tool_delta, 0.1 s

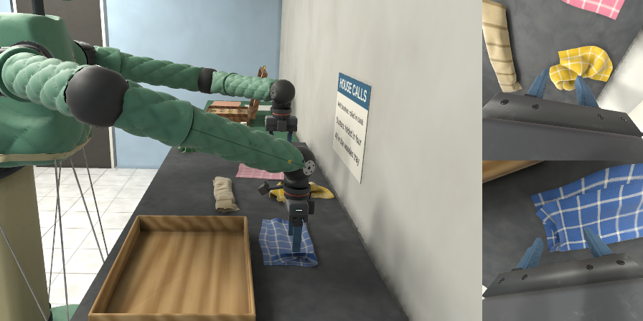R 150 526 1025, 1 100 0, 0 0 100, 79. L 149 418 1512, 0 100 0, 100 0 0, 51. Base. Camera 1431, 1 29 96, 100 -2 0

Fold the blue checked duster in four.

R498532490500500500505 L500500500500500500500 B500500500
